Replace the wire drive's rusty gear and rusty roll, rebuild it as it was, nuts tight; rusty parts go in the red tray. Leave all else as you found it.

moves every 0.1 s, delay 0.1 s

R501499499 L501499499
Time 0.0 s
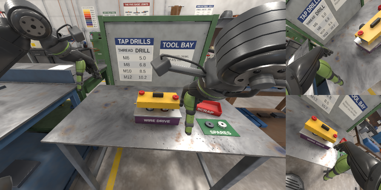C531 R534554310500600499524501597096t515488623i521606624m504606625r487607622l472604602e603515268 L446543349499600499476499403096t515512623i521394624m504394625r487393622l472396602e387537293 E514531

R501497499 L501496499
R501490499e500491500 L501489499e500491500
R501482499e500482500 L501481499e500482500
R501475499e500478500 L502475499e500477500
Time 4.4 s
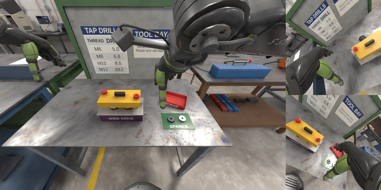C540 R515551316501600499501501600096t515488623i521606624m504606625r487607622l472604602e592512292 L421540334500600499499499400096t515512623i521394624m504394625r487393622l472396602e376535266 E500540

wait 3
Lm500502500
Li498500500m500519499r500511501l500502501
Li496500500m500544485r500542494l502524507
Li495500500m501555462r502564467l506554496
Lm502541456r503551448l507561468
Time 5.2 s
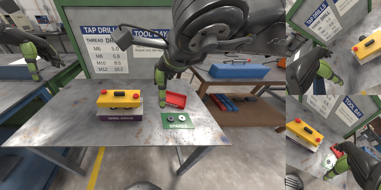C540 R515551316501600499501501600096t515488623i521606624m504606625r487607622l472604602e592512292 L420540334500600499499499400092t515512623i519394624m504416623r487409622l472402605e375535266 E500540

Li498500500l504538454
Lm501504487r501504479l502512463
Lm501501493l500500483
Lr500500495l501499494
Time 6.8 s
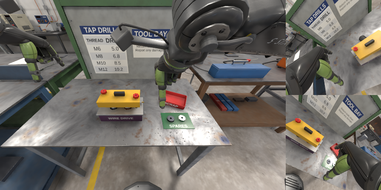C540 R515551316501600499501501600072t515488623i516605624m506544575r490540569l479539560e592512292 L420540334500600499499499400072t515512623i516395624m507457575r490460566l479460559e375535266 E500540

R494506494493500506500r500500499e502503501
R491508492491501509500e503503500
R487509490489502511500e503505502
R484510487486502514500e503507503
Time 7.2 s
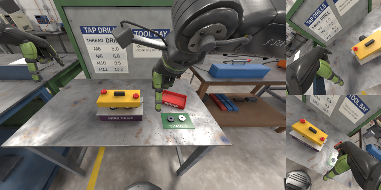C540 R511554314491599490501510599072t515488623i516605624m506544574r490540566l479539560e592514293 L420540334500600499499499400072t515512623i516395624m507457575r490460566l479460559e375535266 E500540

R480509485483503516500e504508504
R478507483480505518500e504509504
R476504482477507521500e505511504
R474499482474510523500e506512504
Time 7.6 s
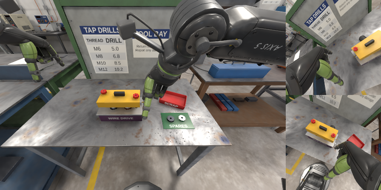C540 R501558307468589467501535594072t515488623i516605624m506544574r490540566l479539560e593517294 L420540334500600499499499400072t515512623i516395624m507457575r490460566l479460559e375535266 E500540

R473493484471512524500e506513504
R472487488468514525500e506514504
R472480494465517526500e507516504
R475473501462520526500e507517504
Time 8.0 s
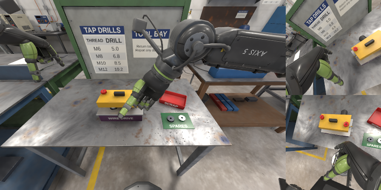C540 R487554300433551445496571570072t515488623i516605624m506544574r490540566l479539560e596522296 L420540334500600499499499400072t515512623i516395624m507457575r490460566l479460559e375535266 E500540

R478468510459522526500e507517504
R481464519455523527500e507517504
R487461527454523526500e506515503
R493462533454523524500e504514503
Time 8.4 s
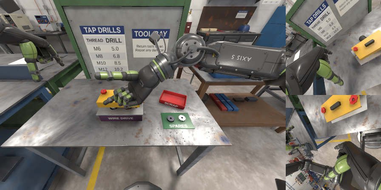C540 R475538305409487461477595520072t515488623i516605624m506544574r490540566l479539560e598529298 L420540334500600499499499400072t515512623i516395624m507457575r490460566l479460559e375535266 E500540

R497466538455522523500e501513504
R502472542456521521500e501512504
R507481546456520519500e500511504
R511491549454521517500
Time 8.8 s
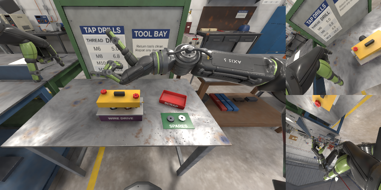C540 R474522324417447517444578471072t515488623i516606624m506544574r490540566l479539560e599534299 L420540333500600499499499400072t515512623i516395624m507457575r490460566l479460559e375535266 E500540

R515500549453521516500
R518505545452521515500
R520509540450521515500e498501501
R520513532450521515500e497501502
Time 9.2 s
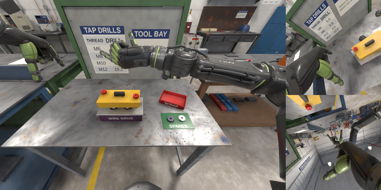C540 R481523348445464575417531454072t515488623i516606624m506544574r490540566l479539560e599537300 L420541333500600499499499400072t515512623i516395624m507457575r490460566l479460559e375535266 E500540

R520518522450520515500
R520520513452519515500
R519523505454519513500
R518524496456518511500
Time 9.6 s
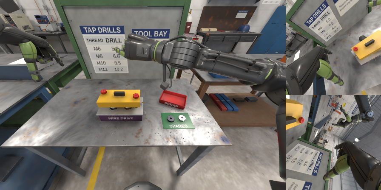C540 R490532360474522594404481478072t515488623i516606624m506544574r490540566l479539560e598536301 L420540333500600499499499400072t515512623i516395624m507457575r490460566l479460559e375535266 E500540

R516525489458517509500
R515523483461517507500
R513521479464516505500
R512518476468515504500
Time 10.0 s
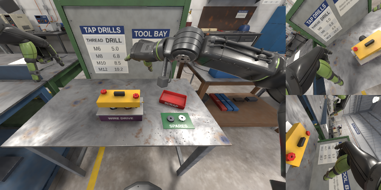C540 R498546355489573567408467522072t515488623i516606624m506544574r490540566l479539560e598534300 L420540333500600499499499400072t515512623i516395624m507457575r490460566l479460559e375534266 E500540

R511515475471513502500
R511512474474512501500
R510509475478510500500
R509507478481509499500
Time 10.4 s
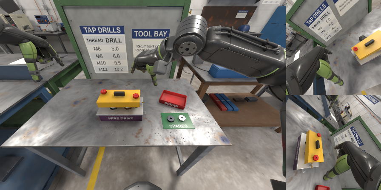C540 R503554343496595530418480553072t515488623i516606624m506544574r490540566l479539560e597532300 L420540333500600499499499400072t515512623i516395624m507457575r490460566l479460559e375534266 E500540

R507505481484507499500
R506502484488505499500
R505501488491504499500e498501502
R504500492494503499500
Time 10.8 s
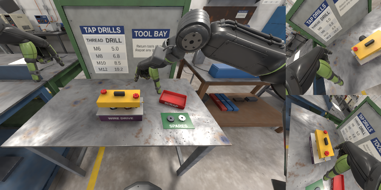C540 R506557334499600506424495565072t515488623i516606624m506544574r490540566l479539560e597531300 L420540333500600499499499400072t515512623i516395624m507457575r490460566l479460559e375535266 E500540

R502500496
hold
R501499498500500500500
hold
hold
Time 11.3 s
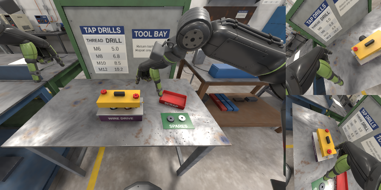C540 R506557331500600500426500567072t515488623i516606624m506544574r490540566l479539560e597531300 L420541333500600499499499400072t515512623i516395624m507457575r490460566l479460559e375535266 E500540

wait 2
R502499499
hold
R502498498
hold
R501499499
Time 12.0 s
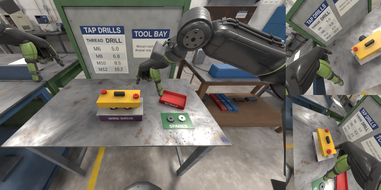C540 R507557331500600500426500567072t515488623i516606624m506544574r490540566l479539560e597531300 L420540333500600499499499400072t515512623i516395624m507457575r490460566l479460559e375535266 E500540

L502499499
R500501501t500506502i500494502m500500499r500500499l500500499 L504502501500502500500t500493502i500507502m500500499r500500499
R499502502t500503501i500497501m501500500r500500499 L508505504500506500500t500497501i500503501
R497503504t500514503i500487503m500500499 L513510508500510500500t500496501i500503501
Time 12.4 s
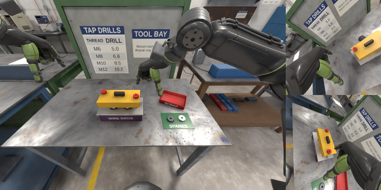C540 R506558332500600500426500567068t515490624i516603625m506544574r490540566l479539559e597531300 L421541334500600499497499400067t515509624i516398625m507457574r490460566l479460559e375535266 E500540

R495504506t500503500i500497500m500500501r500500501 L517514512500513500500t500495500i500505500
R493506508t500508502i500494502m500500499r500501500 L519517514501515500500
R492507509500500500500t500521502i500483501m500500497r500500498l500500498 L521518515501516500500t500495500i500505500
R491508510t500501499i500500498m500500501r500501500l500500501 L521518515501517500500t500495500i500505500
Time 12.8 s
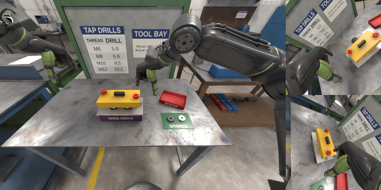C540 R503560335500600500426500567055t515498626i516593627m506544574r490540566l479539559e594532302 L429548340499600499476499403058t515504624i516404625m507457574r490460566l479460559e376537269 E500540

R490509512t500500498i500499498m500500501r500500501l500500501 L521518514501517500500t500495500i500505500
R489510513500500500500t500496497i500504497m500500502 L521518514500516500500t500495500i500505500
R490509513t500505499i500498499 L521518515500516499500t499491500i499505500
R491508511t500508500i500497500 L522519515501517499500t499495500i499505500
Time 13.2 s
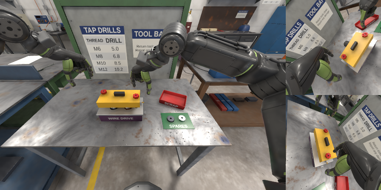C540 R498565341500600499426501567046t515504625i516587626m506544574r490540566l479539560e589534305 L438557347499600499452499412050t515498624i516410625m507457574r490460566l479460559e378539275 E500540

R492507509t500505500i500495500 L521518515501517500500t500492500i500509500
R494506508t500503500 L520517513501515500500t500496500i500505500e510503516
R495504506t500503500i500496500 L519515512501514500500t501482499i501518499m500500498r500500498l500500498
R497502504t500503500i500495500 L514511509500511500500t500497500i500505500m499500500r500500501l500501500
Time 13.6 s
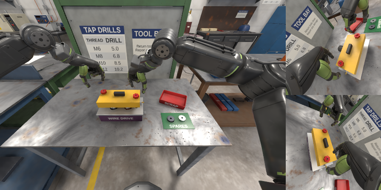C540 R495568345500600499426501567037t515511625i516582625m506544574r490540566l479539560e585536307 L446565353500600500432500426037t515489624i515418625m507457574r490460566l479460559e382541282 E500540

R498501502t500503500 L509507506500507499500t500498500m500500501r500500501
R499501500t500503500i499497500 L505503502t500503500l500500501
R500500499t500505499i500494499r500500499 L502500499501501500500
Rt501516497i501483497m500500497r500500497l500500498
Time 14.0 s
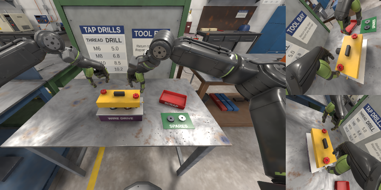C540 R494569347500600500426500567031t515514625i515578625m506544574r490540566l479539560e584537308 L450569356501600500426500433030t515484624i515423625m506457574r490460566l479461559e385543286 E500540

Rt500501500i500501500m500499500r499500500l501500500
Rm500500501r500500501
Rl500500501
L502498499
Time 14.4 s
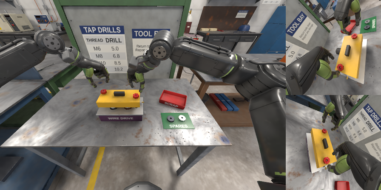C540 R494569347500600500426500567026t515518624i515576625m506543574r490540566l479539559e584537308 L450569356500600500425501433030t515484624i515423625m507457574r490460566l479461559e385543286 E500540

hold
hold
L501498498
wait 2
R500505499t500501500i500499500 L500506499t500498500i500501500
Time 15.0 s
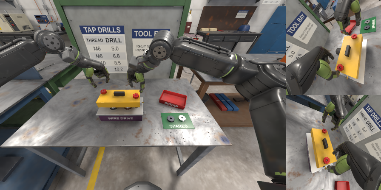C540 R494569347500600500426500567029t515516624i515577625m506544574r490540566l478539560e584537308 L450568355500600500426500433030t515484624i515423625m507457574r490460566l479461559e385543286 E500540

R500512500t500502500i500499500 L499514500t500499500
R499520501t501512499i501490499m500500499r500500499l501500499e500507502 L499521501t501488499i501511499m500500499r500500499l500500499
R499523501t500502500i500497500m500500499r499500500l501500500 L498524501t500497500i500502500m499500500r499500500l500500501
R500520500t501514498i501487498m500500498r500500499l500500499 L499521500t500486497i501514497m500500498r500500498l500500499
